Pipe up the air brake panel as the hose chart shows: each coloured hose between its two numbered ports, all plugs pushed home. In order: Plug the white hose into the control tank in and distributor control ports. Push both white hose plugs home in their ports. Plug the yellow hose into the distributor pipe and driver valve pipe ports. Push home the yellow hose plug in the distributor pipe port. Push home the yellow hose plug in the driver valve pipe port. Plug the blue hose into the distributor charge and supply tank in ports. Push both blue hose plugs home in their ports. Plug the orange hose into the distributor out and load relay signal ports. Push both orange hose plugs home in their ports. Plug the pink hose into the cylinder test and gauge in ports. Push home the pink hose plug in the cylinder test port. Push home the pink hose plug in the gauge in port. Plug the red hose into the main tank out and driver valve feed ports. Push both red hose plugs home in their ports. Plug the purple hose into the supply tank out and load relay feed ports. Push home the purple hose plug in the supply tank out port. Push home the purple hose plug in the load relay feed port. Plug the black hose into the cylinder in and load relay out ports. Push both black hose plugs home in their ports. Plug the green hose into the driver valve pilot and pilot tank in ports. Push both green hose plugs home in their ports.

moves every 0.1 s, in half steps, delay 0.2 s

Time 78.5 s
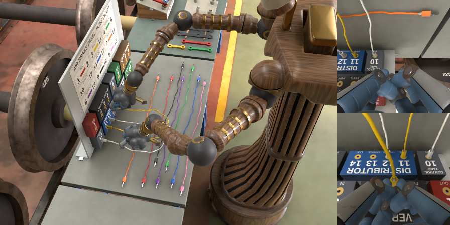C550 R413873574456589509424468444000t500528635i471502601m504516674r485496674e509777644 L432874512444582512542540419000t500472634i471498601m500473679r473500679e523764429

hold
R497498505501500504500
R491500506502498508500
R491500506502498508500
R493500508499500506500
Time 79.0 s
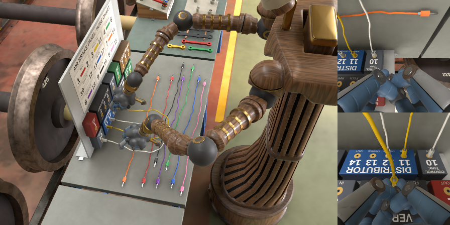C550 R412873574454589510424467444000t500528635i471502601m504516674r485496674e509778644 L431874511444582512542540419000t500472635i471498600m500473679r473500679e523764429

R493498506
R493498504
R490496502
R491496504
R489498506
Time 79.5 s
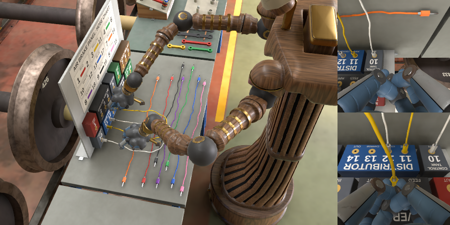C550 R409873575451586510426464443000t500528634i471502601m504516674r485496674e509779644 L431874512444582512542540419000t500472634i471498601m500473679r473500679e523764429

R487498507
R487496505
R485496507
R488498509
R490498510e497506484
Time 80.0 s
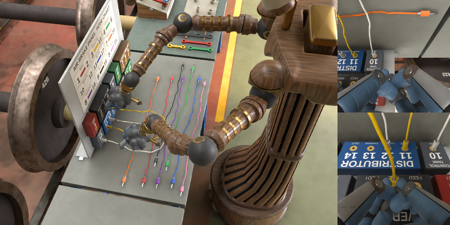C550 R405873576451587509426464443000t500528635i471502600m506514673r487494672e509780642 L432874511444582512542540419000t500472636i471498600m500473679r473500679e523764429

R497496505e497502484
R497492503
R496496501
R496498501
R498500502
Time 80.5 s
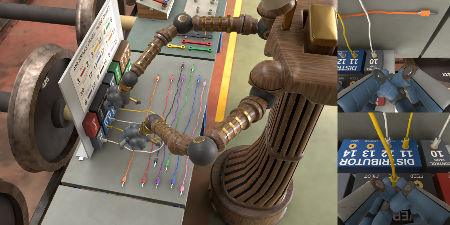C550 R403873577451587509426464443000t500528634i471502601m507513672r488493672e509780641 L431874511444582512542540419000t500472634i471498601m500473679r473500679e523764429

R499502504500500502500
R501500506501500506500
R503498503502500510500
R507498503502500512500
R510498500502500512500
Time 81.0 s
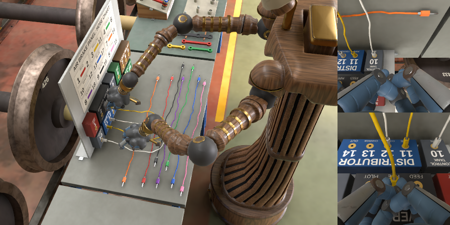C550 R403873576449586510427463443000t500528634i471502601m507513672r488493672e509780641 L431874511444582512542540419000t500472636i471498600m500473679r473500679e523764429

R508498500
hold
hold
hold
hold
R505494503
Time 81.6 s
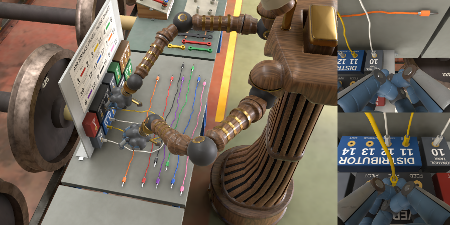C550 R404873576444582511429459442000t500528634i471502601m506515673r487494673e509779643 L431874511444582512542540419000t500472635i471498600m500473679r473500679e523764429

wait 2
R504496501
hold
R504496501500500502500
Rt500506488m500507500r493500500
Rm498507500r493502500
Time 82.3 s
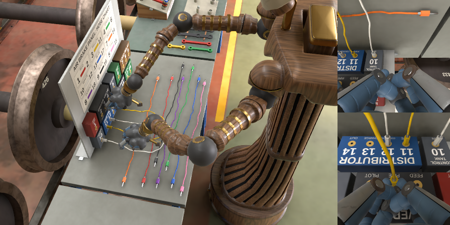C550 R404873576444582511429459442000t500528634i471502601m506515674r486495673e509779643 L431874511444582512542540419000t500472634i471498601m500473679r473500679e523764429

Rm497507500r493503500
Rm497507500r493503500
Rm498507503r492502504
Rt500507487m498502503r498502503
Rm498497502r502501502
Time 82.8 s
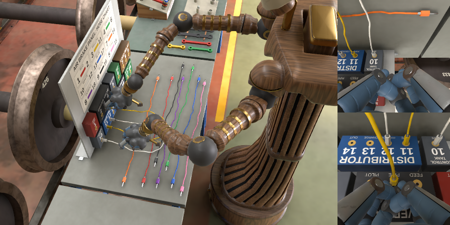C550 R404873576443582511430459442000t500528635i471502600m503523673r479498672e509779643 L431874511444582512542540419000t500472636i471498600m500473679r473500679e523764429

Rm499497502r503501502
Rm499499502r501501502
Rm500501502r498501502
Rr499500502
hold
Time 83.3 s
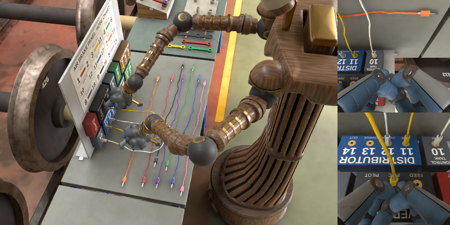C550 R404873576443582511430459442000t500528634i471502601m500525678r476500678e509779643 L431874511444582512542540419000t500472635i471498600m500473679r473500679e523764429

Rr500500501
R506498501
R520500498
R534500495500502498500e499496496
R536500496e500494498
R530502496e500500498
R516502499
